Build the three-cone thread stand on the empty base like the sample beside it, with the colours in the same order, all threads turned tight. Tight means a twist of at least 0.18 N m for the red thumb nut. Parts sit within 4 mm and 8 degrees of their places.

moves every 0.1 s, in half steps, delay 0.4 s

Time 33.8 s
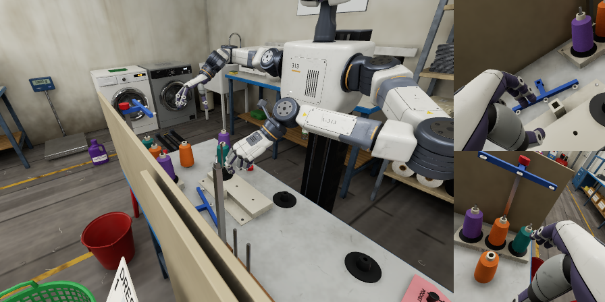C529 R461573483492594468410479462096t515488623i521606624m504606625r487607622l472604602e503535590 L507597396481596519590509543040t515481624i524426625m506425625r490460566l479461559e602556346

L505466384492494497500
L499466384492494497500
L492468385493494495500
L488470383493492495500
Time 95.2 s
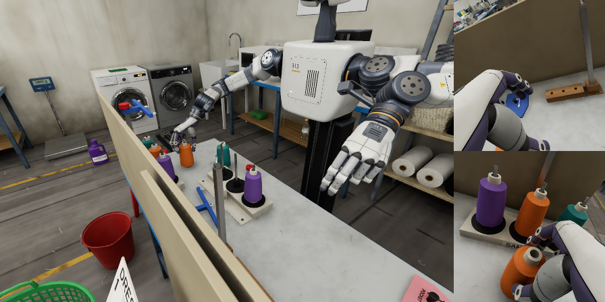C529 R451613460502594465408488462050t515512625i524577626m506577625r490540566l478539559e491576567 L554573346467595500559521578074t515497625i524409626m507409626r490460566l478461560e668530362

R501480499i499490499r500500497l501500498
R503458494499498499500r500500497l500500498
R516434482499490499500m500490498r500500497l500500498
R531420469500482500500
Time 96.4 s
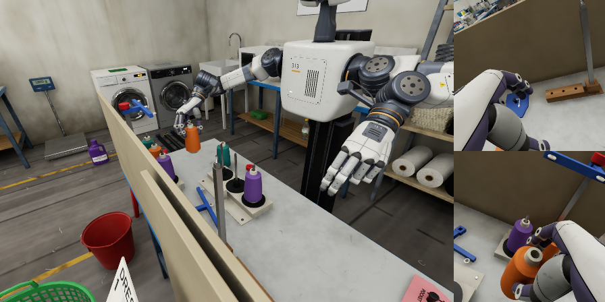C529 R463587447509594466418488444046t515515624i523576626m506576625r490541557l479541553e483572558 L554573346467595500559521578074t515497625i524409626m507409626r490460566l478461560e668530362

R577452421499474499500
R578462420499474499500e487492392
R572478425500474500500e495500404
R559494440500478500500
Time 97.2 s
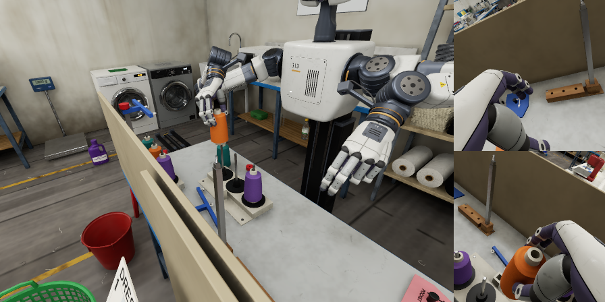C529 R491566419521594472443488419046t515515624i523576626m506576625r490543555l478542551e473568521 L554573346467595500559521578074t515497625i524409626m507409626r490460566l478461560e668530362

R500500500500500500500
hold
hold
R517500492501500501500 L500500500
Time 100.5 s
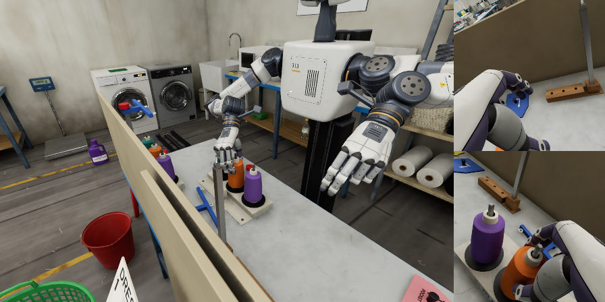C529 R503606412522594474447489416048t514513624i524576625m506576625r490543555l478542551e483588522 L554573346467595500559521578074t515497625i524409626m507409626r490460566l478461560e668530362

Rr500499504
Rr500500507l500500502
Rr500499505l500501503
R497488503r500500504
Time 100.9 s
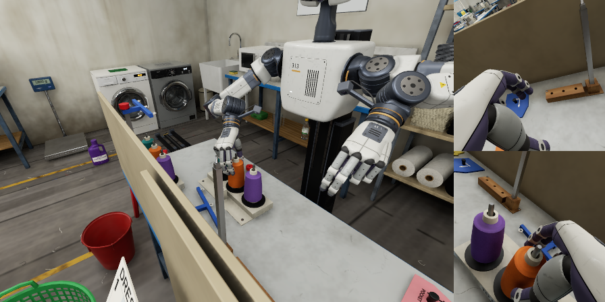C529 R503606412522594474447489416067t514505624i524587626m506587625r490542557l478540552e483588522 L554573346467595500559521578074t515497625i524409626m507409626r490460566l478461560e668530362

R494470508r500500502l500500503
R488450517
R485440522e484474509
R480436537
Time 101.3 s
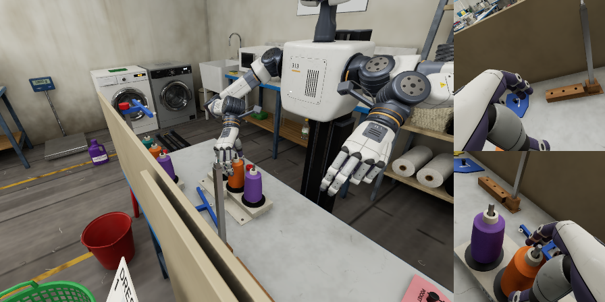C529 R503606412522594474447489416073t515502624i524591626m506591625r490540564l478539556e483588522 L554573346467595500559521578074t515497625i524409626m507409626r490460566l478461560e668530362

R478440559
R474446578
R472454591
R471470598500500500500
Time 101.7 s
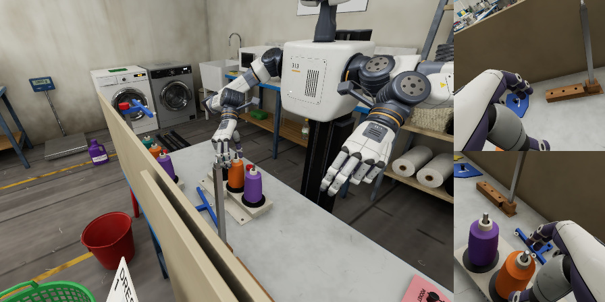C529 R501598414521594474447489416073t515502624i524591626m506591625r490540566l478539559e480584523 L554573346467595500559521578074t515497625i524409626m507409626r490460566l478461560e668530362

R471492601
R471516601501500501500
R472536599
R477550587
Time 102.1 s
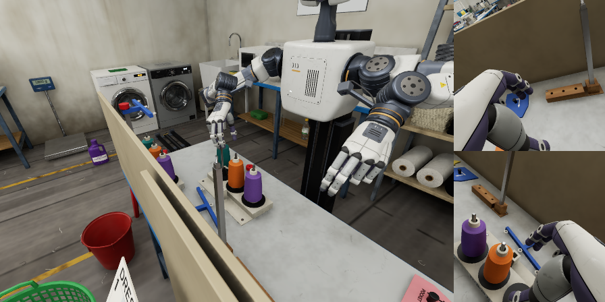C529 R497587428521594474447488416073t515502624i524591626m506591625r490540566l478539559e478576536 L554573346467594500559521578074t515497625i524409626m507409626r490460566l478461560e668529362

R482558571500500500500
R488556546
R496548520
R501532501500500500500
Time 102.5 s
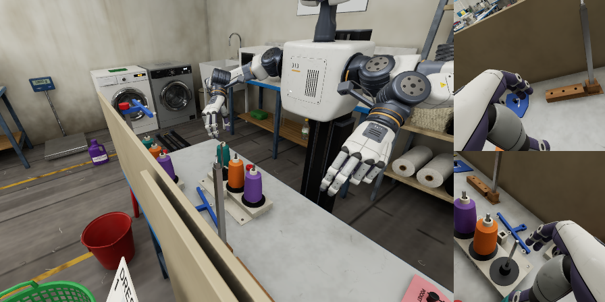C529 R491589448520594474447488416073t515502624i524591626m506591625r490540566l478539559e483568561 L554573346467594500559521578074t515497625i524409626m507409626r490460566l478461560e668529362

R503516497
hold
R501500499
hold
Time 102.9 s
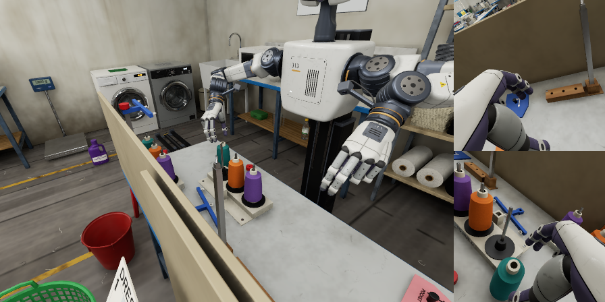C529 R488599458520594474447488416073t515502624i524591626m506591625r490540566l478539559e491563575 L554573346467594500559521578074t515497625i524409626m507409626r490460566l478461560e668529362

R500504497
R502516496
R506530492
R510542488
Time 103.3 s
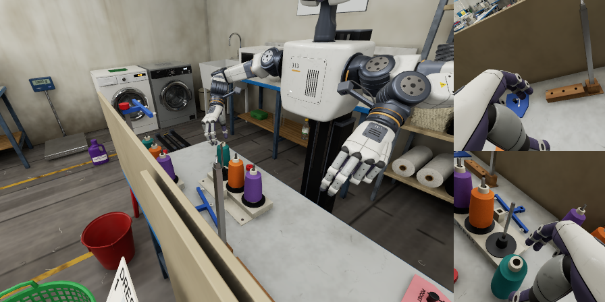C529 R489601458520594474447488416073t515502624i524591626m506591625r490540566l478539559e491564574 L554573346467595500559521578074t515497625i524409626m507409626r490460566l478461560e668529362

R512548486
R509544489
R506534492
R504518496
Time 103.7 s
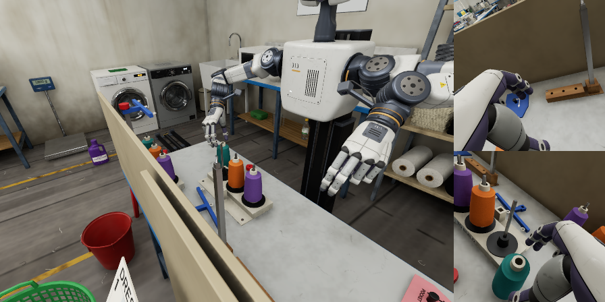C529 R489604457520594474447488416073t515502624i524591626m506591625r490540566l478539559e491566574 L554573346467595500559521578074t515497625i524409626m507409626r490460566l478461560e668529362

hold
hold
hold
Rt500512500i500489500m500488500
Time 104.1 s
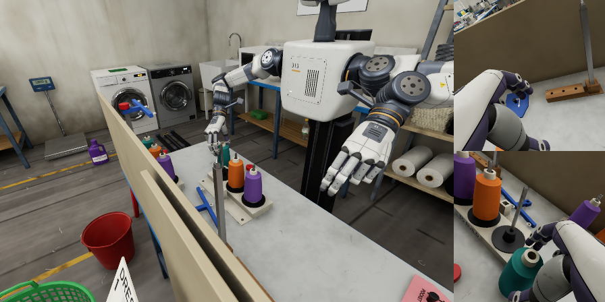C529 R491612455520594474447488416073t515502624i524591626m506591625r490540566l478539559e492571571 L554573346467595500559521578074t515497625i524409626m507409626r490460566l478461560e668529362

Rt500513500
Rt500512500i500489500m500488500
Rt500510500i500494500
Rt500497500i500495500m500499500
Ri500498500
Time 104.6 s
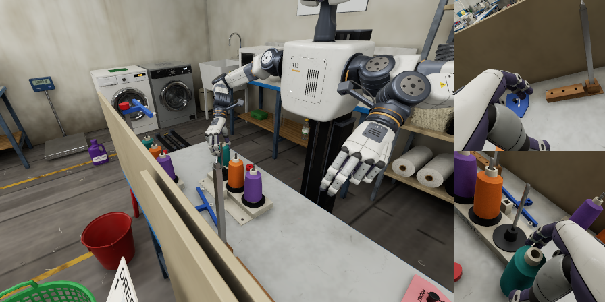C529 R491613454520594474447488416063t515508624i524585626m506585625r490540566l478539559e492572571 L554573346467595500559521578074t515497625i524409626m507409626r490460566l478461560e668529362

Rt500505499i500497499m500496499r500500499l501500500
Rt500514499i499494499m500493499r500500497l501500498
Rt501519498i499492499m500491498
Ri499492499r500500497l501500497
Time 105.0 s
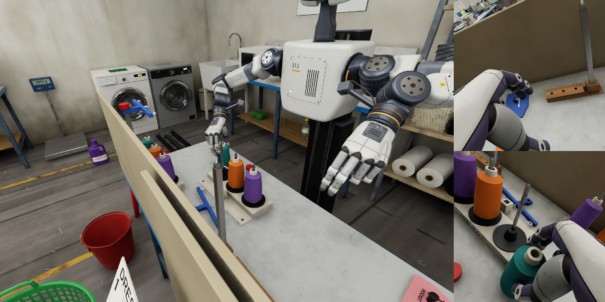C529 R491613455520594474447488416051t515512625i524577626m506579626r490540566l478539559e492572571 L554573346467595500559521578074t515497625i524409626m507409626r490460566l478461560e668529362

R500490500t501518497i499489498m500490497r500500497
R499470499r500500497l501500498
R496442493m500490498r500500497l500500498
R495416486m500491498r500500497l500500498
R492400477
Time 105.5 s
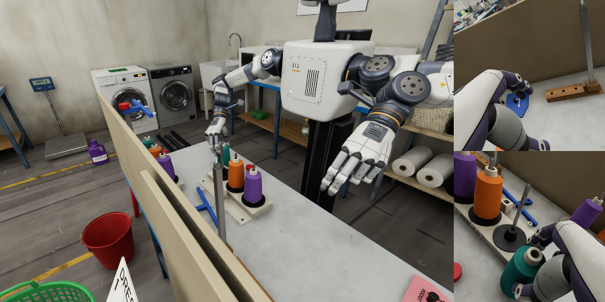C529 R491613454520594474447488416047t515514625i524576625m506577625r490540563l479539557e492572571 L554573346467595500559521578074t515497625i524409626m507409626r490460566l478461560e668529362

R488390470i499491499r500501497l500501498
R486390467
R484388463
R482394457r499501499l500501499
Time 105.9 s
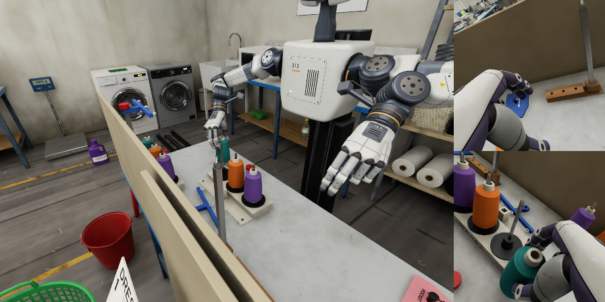C529 R491603453520594474447488416047t515514624i524575625m506576625r490540560l479539554e489570569 L554573346467595500559521578074t515497625i524409626m507409626r490460566l478461560e668529362

R479402448
R477424445
R479452448r500501499l500501499
R484488463
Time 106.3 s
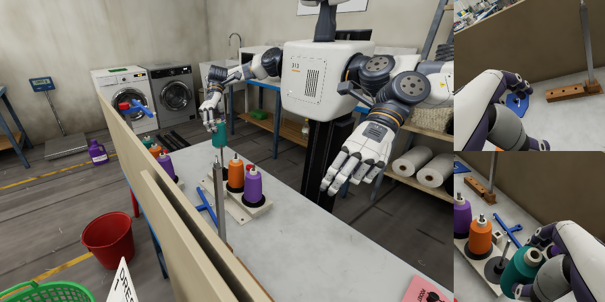C529 R488582447520594474447488416047t515514624i524575625m506576625r491541557l479540552e481567559 L554573346467595500559521578074t515497625i524409626m507409626r490460566l478461560e668529362

R491516481
R497524494
R500516500
hold
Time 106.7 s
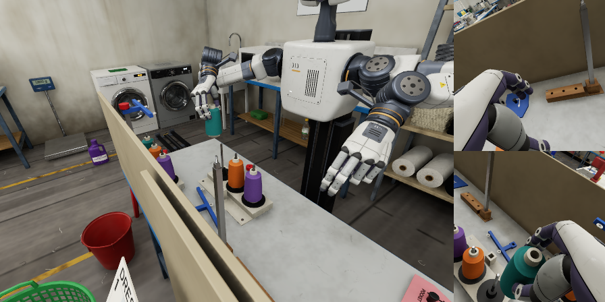C529 R484566437521594474447488416047t515514624i524575625m506576625r490542557l478541551e474563543 L554573346467595500559521578074t515497625i524409626m507409626r490460566l478461560e668529362

R500500500
R500500500
R501500499
R517500492
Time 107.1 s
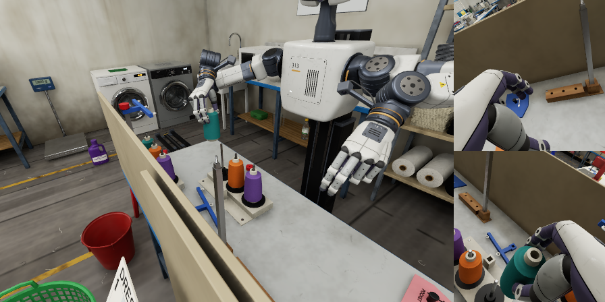C529 R483569434520594474447488416047t515514624i524575625m506576625r490542556l478542551e474565541 L554573346467595500559521578074t515497625i524409626m507409626r490460566l478461560e668529362

R533502483501500499500
R540504479
R535508482503500500500
R523510490
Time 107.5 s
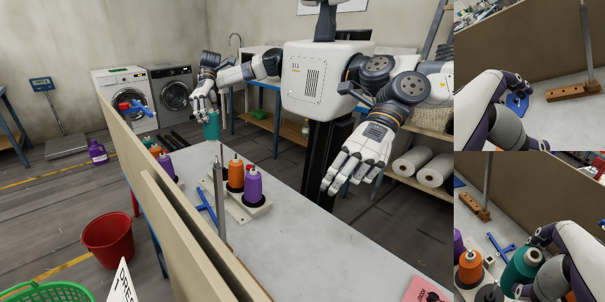C529 R483570434520594474447488416047t515514624i524575625m506576625r490542556l478542551e474565541 L554573346467595500559521578074t515497625i524409626m507409626r490460566l478461560e668529362

R510512496501500499500
R501522501
R499530501
R500538500
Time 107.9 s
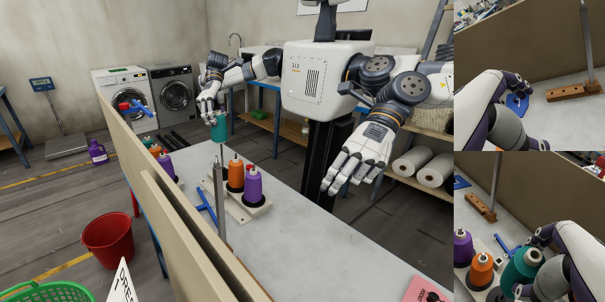C529 R490571430521595475447489416047t515514624i524575625m506576625r490542556l478542551e473566536 L554573346467595500559521578074t515497625i524409626m507409626r490460566l478461560e668529362

R500542500
R500548500
R500550500
R500560500
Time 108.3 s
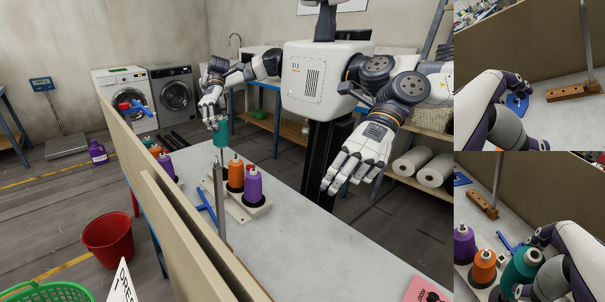C529 R491575430521595475447490416047t515514624i524575625m506576625r490542556l478542551e474568536 L554573346467595500559521578074t515497625i524409626m507409626r490460566l478461560e668529362

R499570501
R500576500
R500574500
R500562500e519530512
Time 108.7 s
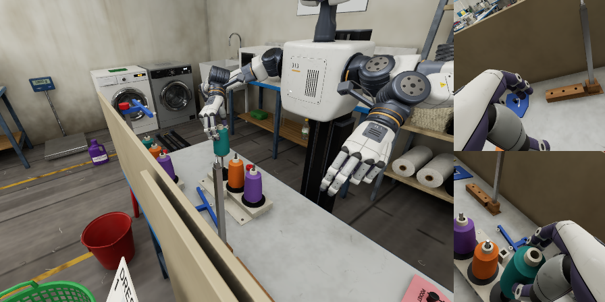C529 R491585430521595475447490416047t515514624i524575625m506576625r490542556l478542551e476572539 L554573346467595500559521578074t515497625i524409626m507409626r490460566l478461560e668529362

R500546500
R500532500
R500524500
hold
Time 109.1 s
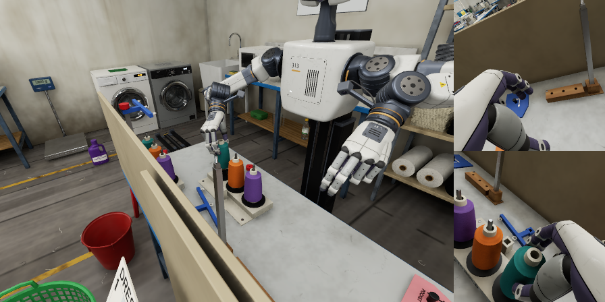C529 R491599430521595475447490416047t515514624i524575625m506576625r490542556l478542551e480578542 L554573346467595500559521578074t515497625i524409626m507409626r490460566l478461560e668529362

hold
hold
R500502500t500509499i500495499m500496499 L480502494507504505500t500490500i500511500m500512500
Rt500499500i500499500m500499500 L458506487514510509500
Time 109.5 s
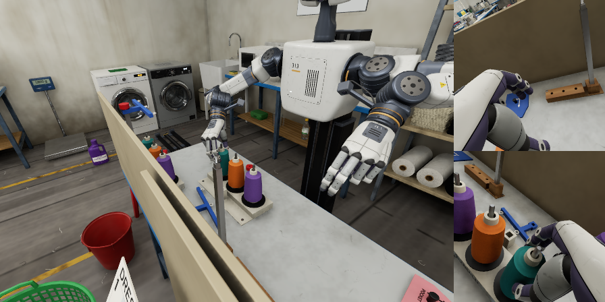C529 R491606430521595475447490416047t515514624i524575625m506576625r490542556l478542551e482581544 L554573346467595500559521578074t515497625i524409626m507409626r490460566l478461560e668530362

Rt500498500i500502500m500502500 L433510480522514515500t500490500i500511500m500512500
Rt500496500i500505500m500504500 L419512477526516517500t500491500i500512500m500511500
Rt500491500i500513500m500512500r500499502l500499501 L410512474529518520500t500491500i500505500m500506500
Rt500488500i500514500m500514500r500497503l501498505 L410512474529520520500t500492500i500506500m500506500
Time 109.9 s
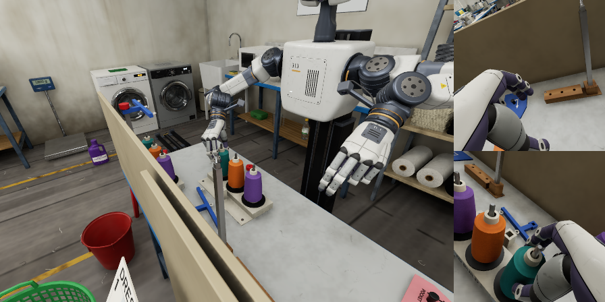C529 R491606430521595475447490416048t515513624i524575625m506576625r490542556l478542551e482581544 L552573346466594503560520578064t515493625i524414626m507414626r490460566l478461560e667530361

Rt500493500m500510500r500499506l500499503 L409512472532520520500t500499499i500503499m499503499e426558467
R499496501t500498500i500504500r500499504l501498506 L408512474532518520500t501494499i500507499m499506499r500500498l501500498
R494478505r500500503 L408512474532516520500t500496499i500502499m500502499r500500499l501500500
R491458511t500501500r500500502 L406516475532516517500t501490498i500503499m500504499r500500498l501499498
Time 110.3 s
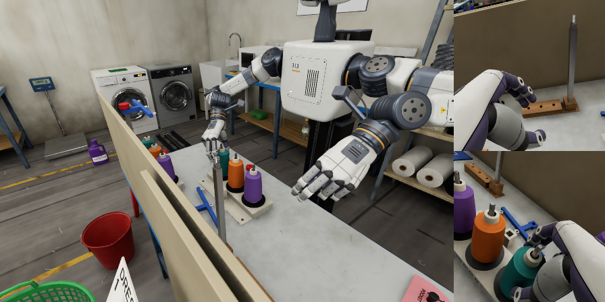C529 R491606430521595475447490416063t515506624i524584626m506584625r490541557l478542551e483581544 L536575342457587524567513573040t515481625i524426626m507426626r490460566l478461560e658540354

R488446517499502501500t500501500r500500502l500500502 L408516477532516517500t500501501i500498501m500498501r500500501l500500501
R484442523499506501500r500500502 L410516480532516517500t500503501i500498501
R473444544499516501500r500500502 L421518488531514515500m500497501
R465448565498524504500r500500502 L432520500528512512500
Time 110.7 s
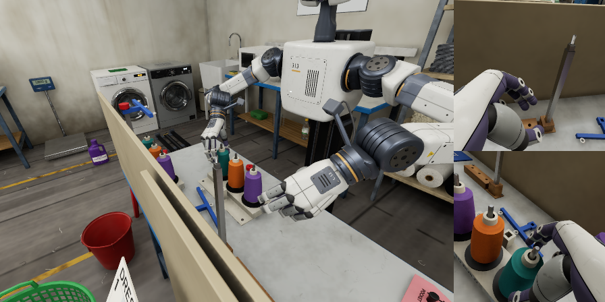C529 R490604431521595475447490416074t515502624i524591626m506591625r490540562l479539558e482581544 L517577338451573548575507566030t515476624i524431625m506431625r490460565l479461559e642552348

R457454583498530507500 L451524518518508508500
R454458592498532507500 L466526531
R451460597498532504500 L475526534501500501500
R454460597498532504500 L480522532
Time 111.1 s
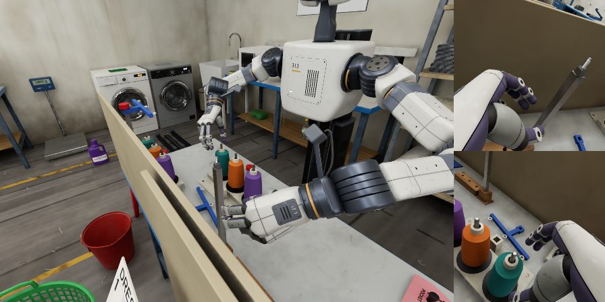C529 R486593437518595473441489420073t515503624i524591626m506591625r490540565l478539559e480575548 L500580335451556567581501558033t515477625i524429625m506429626r490460566l479461559e622564347

R452462596500532506500 L488512519
R451462594500532506500
R451462591500532506500
R456464587500530506500
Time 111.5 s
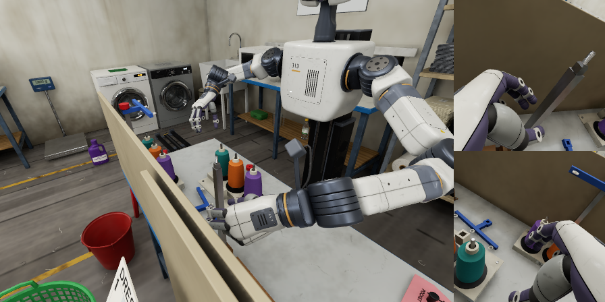C529 R476584455508595469426485434073t515503624i524591626m506591625r490540566l478539559e484565565 L493585341451550572583500556034t515478625i524429625m506429626r490460566l479461559e614570349

R463470572500524506500
R472478553500518503500
R483488529500510503500
hold
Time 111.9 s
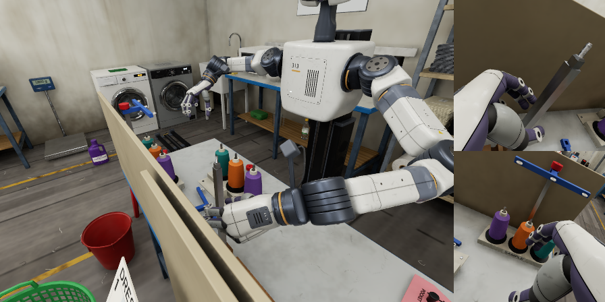C529 R466577474497595468414481452073t515503624i524591626m506591625r490540566l478539559e494549582 L492586343451550571583500556034t515478625i524429625m506429626r490460566l479461559e613571350

hold
hold
Lt500494500i500505500m500505500
hold
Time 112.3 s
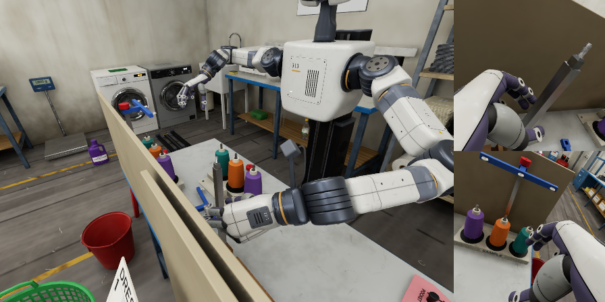C529 R461573483491594468410479462073t515503624i524591626m506591625r490540566l478539559e502536590 L492586342451550571583500557034t515478625i524429625m506429626r490460566l479461559e613571350

Lt500494500i500505500m500505500
Lt500495500i500506500m500506500
Lt500495500i500505500m500505500
Lt500496500i500506500m500506500
Lt500495500i500506500m500506500
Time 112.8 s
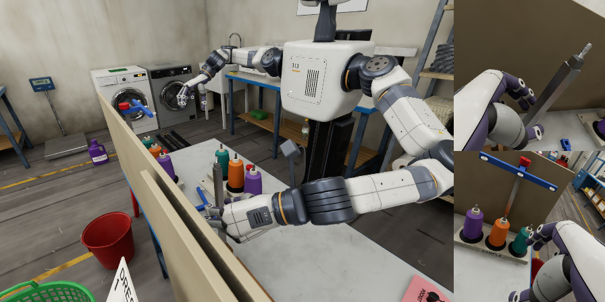C529 R461573483491594468410479461073t515503624i524591626m506591625r490540566l478539559e503536590 L492586342451550571583500556027t515474625i524432626m506432626r490460566l479461559e613571350

Lt500495500i500506500m500506500
Lt499500500i500506500m500503500
Lt500492497i499504498m500503498r500500499
Lt501484494i498506497m500506496r500500497l501500498
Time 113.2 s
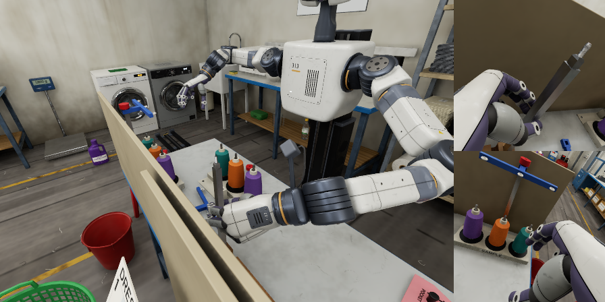C529 R461573483491594468410479461073t515503624i524591626m506591625r490540566l478539559e503536590 L492586342451550571583500557015t515468625i524438626m506438626r490460566l479461559e613571350

Lt502476491i498508496m499509495
L500498500t502479492r500500497l501500497
L500480500i499510497r500500497l501500497
L500460500t503480493i498510496e500478492
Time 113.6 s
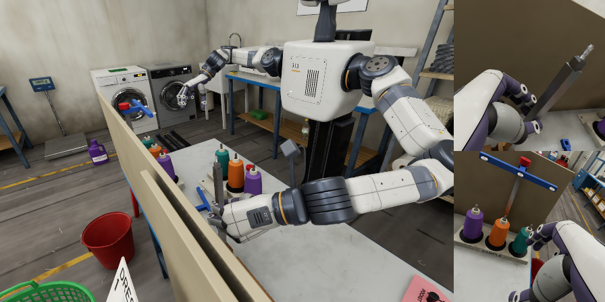C529 R461573483491594468410479461073t515503624i524591626m506591625r490540566l478539559e503536590 L492586342451550571582500557011t515468625i524443626m506442626r490460566l479461559e613571350

L499444499r500500497l500500498e500470489
L500442500r500500497l500500498
L501444504
L499446514r500499497l500499498
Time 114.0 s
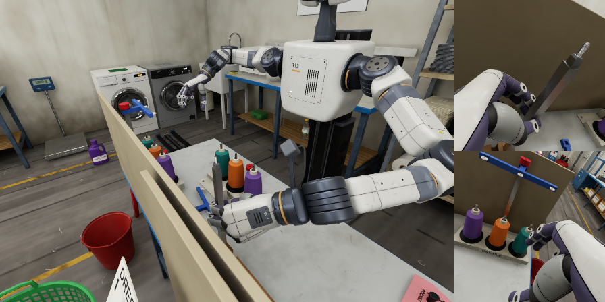C529 R461573483491594468410479461073t515503624i524591626m506591625r490540566l478539559e503536590 L492585342451550571583500556009t515465624i524442626m505442625r490460562l479461556e613571350

L498458540
L499470569
L498484598r500499499l500499499
L497490612
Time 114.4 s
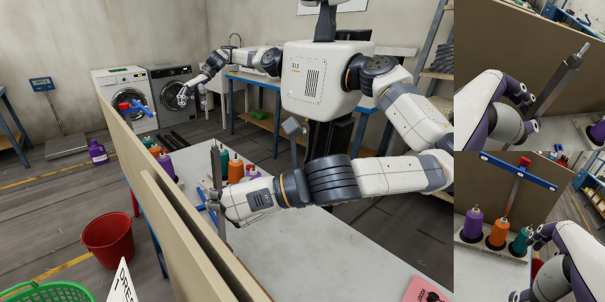C529 R461573483491594468410479461073t515503624i524591626m506591625r490540566l478539559e503536590 L492574343451550571582500557009t515466624i523442625m505442625r490460559l479461554e613565348

L497494617
L497494617501502501500r499499499l500499499e497490497
L497496620
L497500615
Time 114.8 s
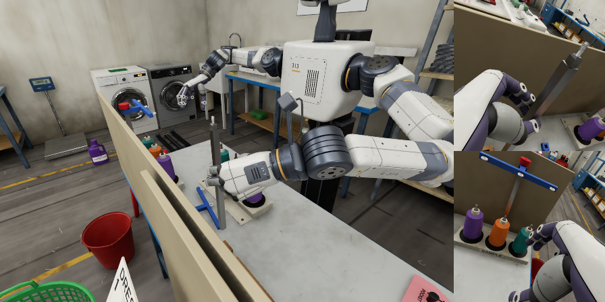C529 R461573483491594468410479461073t515503624i524591626m506591625r490540566l478539559e503536590 L492568354451550571582500557009t515465624i523442625m505442625r490459557l478460552e615563347

L497506603
L498516583
L498526554
L500532524
